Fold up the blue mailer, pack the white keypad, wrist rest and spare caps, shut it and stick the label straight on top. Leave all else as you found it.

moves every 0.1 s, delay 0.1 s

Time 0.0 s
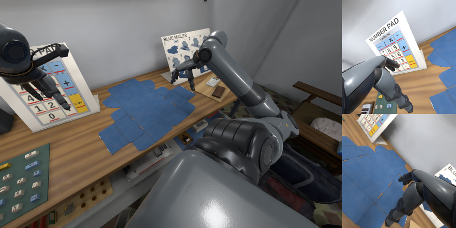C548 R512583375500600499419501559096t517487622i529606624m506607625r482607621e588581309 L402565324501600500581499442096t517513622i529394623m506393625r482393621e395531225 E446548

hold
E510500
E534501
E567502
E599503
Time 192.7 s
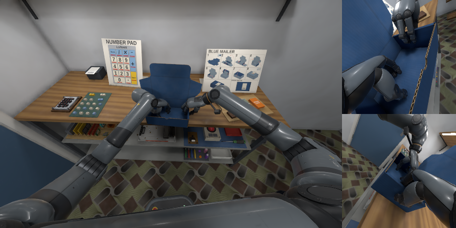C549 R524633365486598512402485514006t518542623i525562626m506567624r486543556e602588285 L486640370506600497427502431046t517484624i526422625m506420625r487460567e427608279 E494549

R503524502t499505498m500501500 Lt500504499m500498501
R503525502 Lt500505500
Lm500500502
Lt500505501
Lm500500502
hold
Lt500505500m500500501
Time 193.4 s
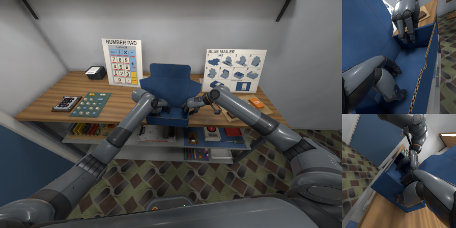C549 R524633365485598513402484513008t518541623i525562626m506568623r486543555e602589285 L486640371506600497427502431046t517484623i526422625m506420625r487460567e427609280 E494549

R503524502t500504499i499493498 Lm500501501
R503521502t500501499i500498499
R502517502496500499500t500499500i500501500
R501513502t500499500i500501500m500502500 Lt500505501
R500507502497500500500t500498500i500502500m500503500 Lm500501502
R500503502498500500500t500498500i500502500m500503500e501496501
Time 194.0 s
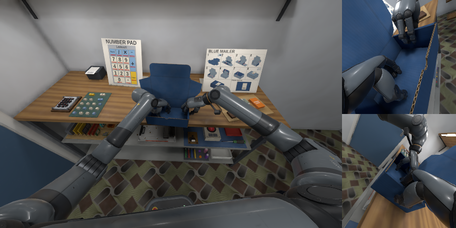C549 R524633364485598513402484513011t518539623i525563626m506569623r486543555e602589284 L486640370506600497427502431047t517486623i526422625m506422624r487460567e427608279 E494549

R499497502499500500500t500492500i501506499m500506500r500499502
R499490502498501501500t499484501i501511499m500511501r500496504 Lt500502500
R499482502495502503500t499480501i501514499m500516501r500497507
R501474503493504504500t499479500i501515499m500518500r500499508 Lt500501500m500497501
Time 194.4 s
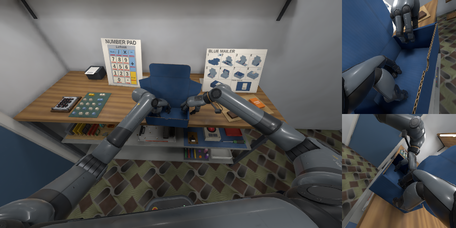C550 R524629364484598511403482515031t517528623i526572625m506579624r487540559e603587284 L486640370506600496427502432048t517487624i526422625m506423625r487460567e427608278 E494549

R502469504494503504500t500480500i501515499m500518500r500500505
R503473502506496501500t500481500i501515500m500516500r500500504 Lt500500501m500497502
R505478501518489498500i501510500m500509500r500500502
R509480499524486497500m500502500 Lm500497502
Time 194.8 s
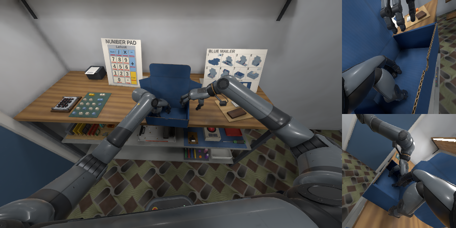C550 R525617364481597514403479512077t517503624i528591625m506601625r487540566e605584284 L486640370506600496427501432047t517486624i526422625m506422624r487460567e427608278 E494549

R513481499526485496500m500498500
R515483499526484496500m500496500 Lt499500500
R516486499525484496500m500496500
R515492500525485496500m500496500 Lm500497502
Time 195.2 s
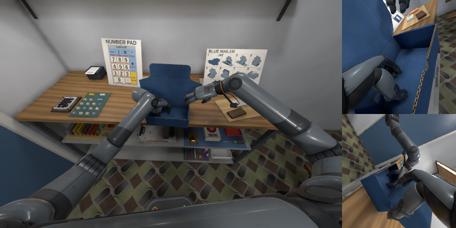C550 R531608364478586546403485482081t517499624i528594625m506599624r487540566e611581277 L486640370506600496427501432047t517485624i526422625m506422624r487460567e427608279 E494549

R513497504524485496500m500496500
R511500519518487498500
R508503536511490499500m500498500
R504503550505492499500
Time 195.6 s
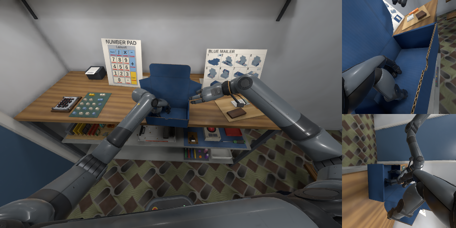C549 R536605369469569566409498460079t517499624i528594625m506595624r487540566e613583272 L486640370506600496427501431047t517485624i526422625m506421625r487460567e427608279 E494549

R498503551501494499500
R486502533
R477502511500502500500e492499511
R479501492500506500500 Lt500499499
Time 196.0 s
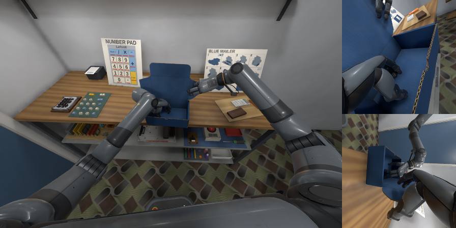C550 R533605385465567565412499453079t517499624i528594625m506594624r487540566e602584287 L486640369506600496427501431047t517486624i526422625m506422624r487460567e427608278 E494549

R484501482500509500500
R485502477500510500500t500501500 Lm500496501
R481502475500510500500 Lm500496502
R471502479500510500500t499506501 Lt500498500
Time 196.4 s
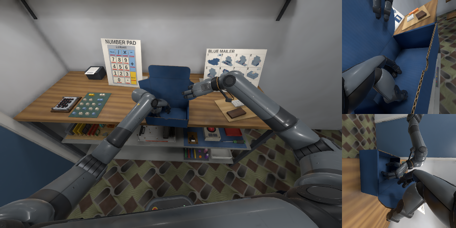C550 R526605377474567569406500465083t518495623i528594625m506594624r487540566e606584282 L485641370506600496427502431048t517487623i526422625m506422624r487460567e426608278 E494549

R463501486500509500500 Lt500497501
R461502497500508501500t499507501 Lm500495503
R463502508500509501500t499506501
R466502516499511500500t499506501
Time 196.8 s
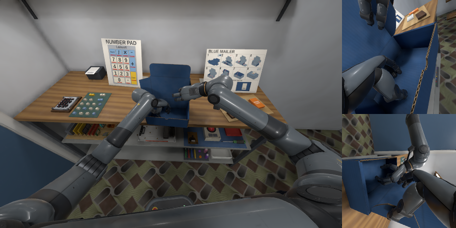C549 R513605372484567573402500479080t517498623i528594625m506594624r487540566e605588282 L486640370506600496427502431047t517485623i526422625m506421624r487460567e427608279 E494549

R470502522499512500500
R478502525500511500500
R486502525501508500500
R493502523500505501500
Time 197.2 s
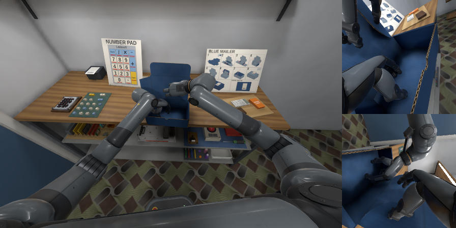C549 R502605380497567574400500495078t517500624i528594625m506594624r487540566e592594290 L486640370506600496427502431047t517485624i526422625m506421625r487460567e427608278 E494549

R497502521500503501500 Lt499498500
R499502519500502500500
R499502516 Lm500497502
R499503510t499502500
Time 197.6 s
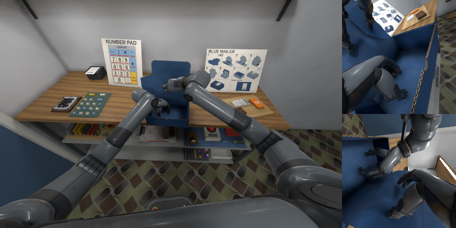C549 R501605388500567574400500500076t517502624i528594625m506594624r487540566e586594295 L486640370506600496427502431047t517485624i526422625m506421625r487460567e427608278 E494549

R500502504500500500500t499501499
R503502491 Lt499499500
R506502477500500500500
R507503465500502500500t499499500
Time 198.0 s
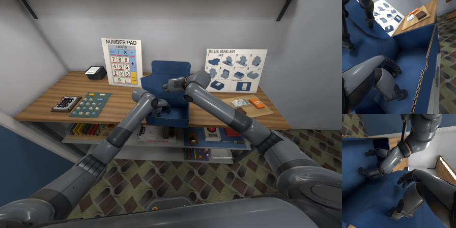C550 R502605385501567574400500501075t517503623i528594625m506594624r487540566e587594294 L486640370506600496427502431047t517485624i526422625m506421625r487460567e427608278 E494549

R508503459500504500500e514516472
R506503459499506500500t500498500
R504503464499507500500
R502503479499505500500
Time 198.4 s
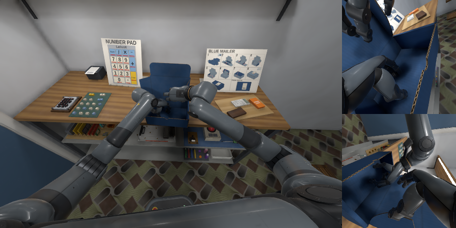C549 R505605367505567574400499508077t516501623i528594625m506594624r487540566e593600283 L486640370506600496427502431047t517485624i526422625m506421625r487460567e427608278 E494549

hold
R500502502499501499500
hold
hold
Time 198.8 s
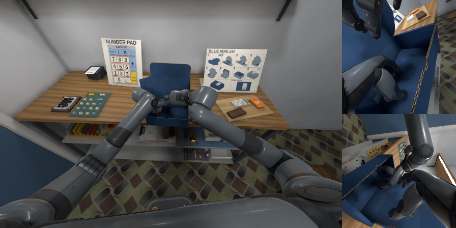C550 R505605363508567574401500511077t516500623i528594625m506594624r487540566e593602280 L486640370506600496427502431047t517485624i526422625m506421624r487460567e427608278 E494549

hold
R501501502493505503500t501504500i500497500m500497500 L499506502t499501500i500497500m500494502
R502500501486510507500t501510500i499492500m500491500 L498495505497501501500t499508500i501491500m500487501
R503500500481513509500t500513500i499488500m500488500 L497479505498502500500t500515500i501486500m500479501
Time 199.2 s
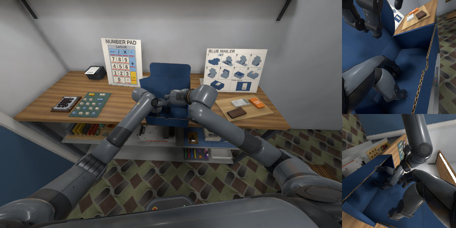C550 R506605362510572568401498516073t517502623i528592625m506593624r487540566e592602280 L486640370505600495427500432048t516485624i527420625m506420625r487460567e427608278 E494549

R504499499478516510500t500511500i499488500m500488500 L494463503499502500500t501514500i501488500m500484499
R503498498478517511500t500504500i500495500m500495500 L483453497m500496499
R502499499478517511500t500499500m500499500 L471452493501501500500m500503499
R502501502477517511500t500507500i500497500m500497500r500500499 L468460495505506500500t500501500
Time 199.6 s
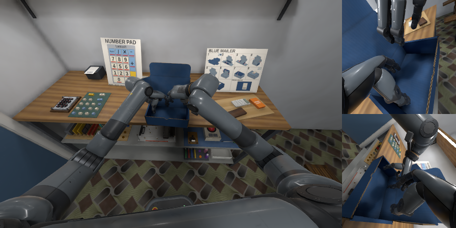C550 R507605361510591539409492541050t517514623i527580625m506581625r487540566e587603284 L480624369505600494426500433079t517500624i528407625m506403625r487460567e424604281 E494549

R502502504477516511500t500501500i500498500m500498500r500500501 L470472498508512500500
R503503504478516511500t500505500i500497500m500497500r500501500 L475482502513518501500
R502507504479516510500t500498500i500499500m500499500r500500501 L480487504517523501500
R497523508486511506500t500499500 L483488505518525501500
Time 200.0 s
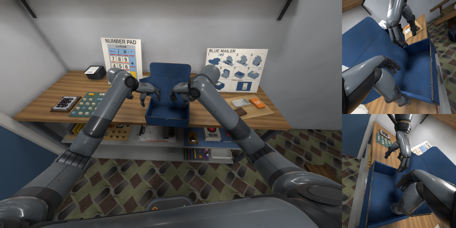C550 R508607361499600504423497564045t517517623i526578625m506578625r487540567e580604287 L469612369505599510413509451078t517501624i528406625m506406625r487460567e415601280 E494549

R492541514493505503500i500501500 L483489505519524501500
R490552517 L483491505519524501500
R490555517 L484492505518525501500
R493549511 L484492503518525501500
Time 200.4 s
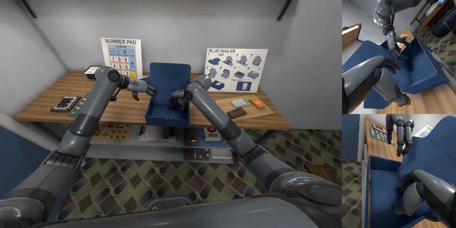C550 R504625366495600493428501570046t517515623i526578625m506578625r487540567e576607287 L461607372512593535402516490078t517501624i528406625m506406625r487460567e409599278 E494549

R496541506 L485493501519524500500
R499530502 L486496500519524500500
R500523500 L486498500519525501500
R500517500 L488500500519525501500
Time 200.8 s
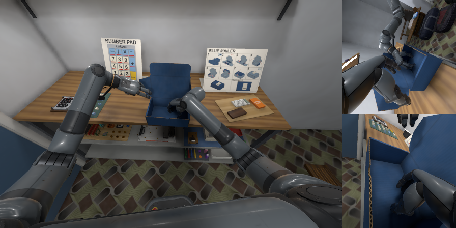C550 R502640369495600494428500570046t517515623i526579625m506577624r487540567e573610284 L455604374528580553406513531078t517501624i528406625m506406625r487460567e406597278 E494549

R501520499m500502501 L491503504518524501500
R501521499 L496505524512519501500
Rm500503501 L502505544505513500500
L507504550501508500500
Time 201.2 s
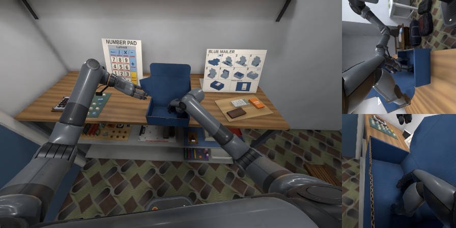C549 R503641371495600496428500570046t516515623i526579625m506577624r487540567e573610286 L453604381546567558420502560078t517501624i528406625m506406625r487460567e407593284 E494549

Rm500504502 L509503544500505501500
Rt500501501 L506501528
L502501512500500501500
Rm500505503
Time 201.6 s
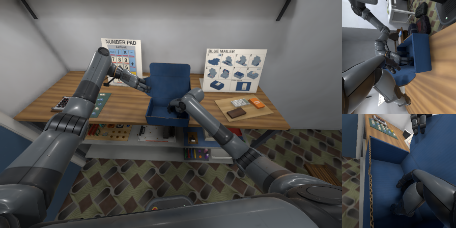C549 R502641370495600495428500570046t517515623i526579625m506577623r487540567e572610286 L456604394550567555425501566078t517501624i528406625m506406625r487460567e418576300 E494549

Rm500505503
Rm500506503
Rt501501501
Rm500507503 L500503505
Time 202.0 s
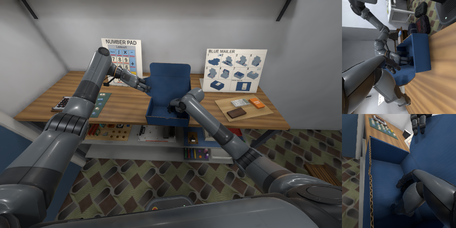C549 R502641370495600496428500570046t517515623i526579625m506576624r487540567e572610286 L456604394549567556425501566078t517501624i528406625m506406625r487460567e418576300 E494549

Rm500508503 L500503506
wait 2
Rm500509502
hold
Rm500510503 L502503504
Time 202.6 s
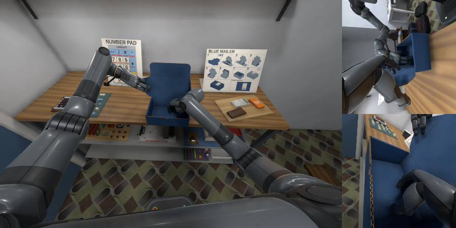C549 R502640370495600496428499570046t517515624i526579625m506577624r487540567e572610286 L456604395549567556425501566078t517501624i528406625m506406625r487460567e419576301 E494549

L510503503500499500500
L517503499500496501500
Rm500510503 L517503492499493501500
Rm500511503 L513503484500491500500
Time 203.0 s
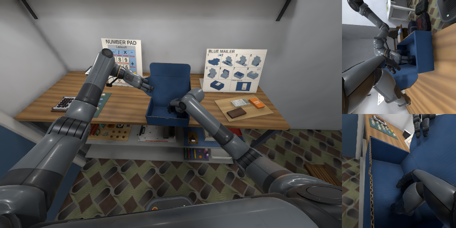C549 R502640370495600496428499570046t517516624i526579625m506577624r487540567e572610286 L461604393546567558422500562078t517501624i528406625m506406625r487460567e418579299 E494549

L509503477500490500500
L512503473500490499500
Rm500512503 L522503475500491499500t499494501
Rm500513503 L531502481499491500500t499493501
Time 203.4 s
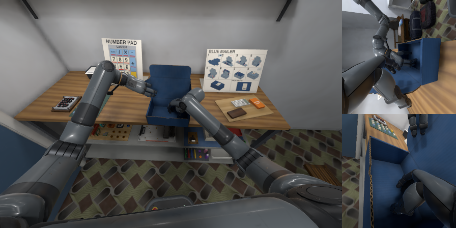C549 R503640370496600496428500570046t517515624i526579625m506576624r487540567e573610286 L465604382537567565413500550082t517505623i528406625m506406625r487460567e412594286 E494549

L537503491499491500500t499493501
Rm500513503 L538503501500491500500t499494501
L537503509500490500500
Rm500514502 L534503516499489499500t500495501
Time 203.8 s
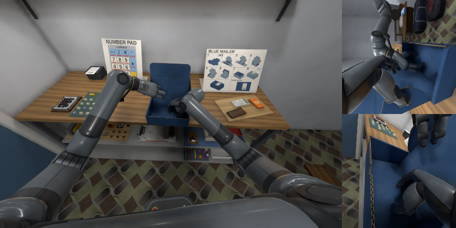C549 R502640370495600496428499570046t517516624i526579625m506577624r487540567e573610286 L479604378527567569407500536079t517501624i528406625m506406625r487460567e414601281 E494549

L527503522500489500500
L519503525500491500500t500494500
Rt501499500 L512504524500494500500
Rt501498500 L507504522
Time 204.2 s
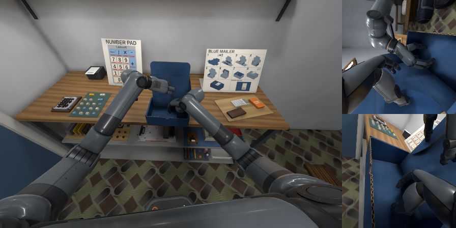C549 R502640370495600496428499570046t517517624i526579625m506579624r487540567e572610286 L489604385516567572402500522077t517499624i528406625m506406625r487460567e421601285 E494549

L504503521500499500500
Rt501498501m500512503 L503503518500499500500t499498500
Rt501498501 L502503511500499500500t498499500
L499503503t498500500
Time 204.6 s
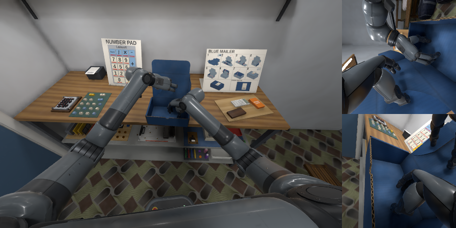C549 R502641370495600496428499570046t517516623i526579625m506579624r487540567e573610286 L491604391514567573402500519075t518498624i528406625m506406625r487460567e425598289 E494549

Rt501497501m500511503 L493503491e495509490
L487504479499500500500t498501500
L483504468499498500500
L482504462499496500500t499502500
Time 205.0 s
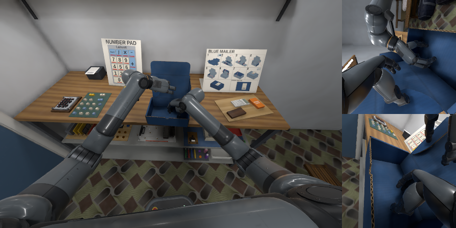C549 R502641370495600496428499570047t517516624i526579625m506579625r487540567e572610285 L488604383514567573402500518075t516498624i528406625m506406625r487460567e422602285 E494549

Rt501497501m500511503 L485503462499493500500
L488503469499492500500t501501500
Rm500511503 L494503485t501501500
hold
